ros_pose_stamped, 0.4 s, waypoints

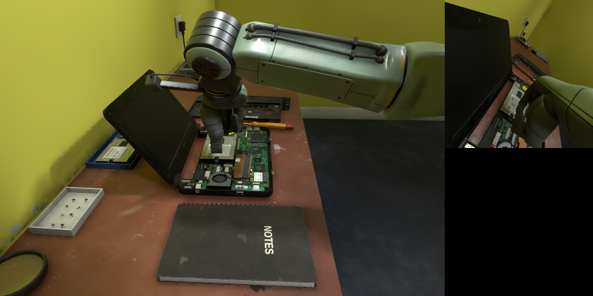R 268 470 44, 0 1 -100, 100 0 0, 0, tips 22 47 128, 26 62 130, 8 53 78, -13 50 70. Camera -289 379 359, 86 13 -49, 13 -99 -4
pose: {position: {x: 0.2684, y: 0.4698, z: 0.0437}, orientation: {x: -0.707, y: -0.707, z: -0.004, w: 0.002}}
gripper: {position: 0.0000}
thumb: {thumb_x: 0.0222, thumb_y: 0.0473, thumb_z: 0.1283}
index: {index_x: 0.0255, index_y: 0.0622, index_z: 0.1303}
middle: {middle_x: 0.0084, middle_y: 0.0528, middle_z: 0.0784}
ring: {ring_x: -0.0135, ring_y: 0.0503, ring_z: 0.0697}

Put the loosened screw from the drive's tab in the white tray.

pose: {position: {x: 0.1931, y: 0.4663, z: 0.0713}, orientation: {x: -0.687, y: -0.723, z: -0.050, w: 0.044}}
thumb: {thumb_x: 0.0229, thumb_y: 0.0493, thumb_z: 0.1270}
index: {index_x: 0.0261, index_y: 0.0589, index_z: 0.1285}
middle: {middle_x: 0.0083, middle_y: 0.0524, middle_z: 0.0790}
ring: {ring_x: -0.0134, ring_y: 0.0499, ring_z: 0.0700}
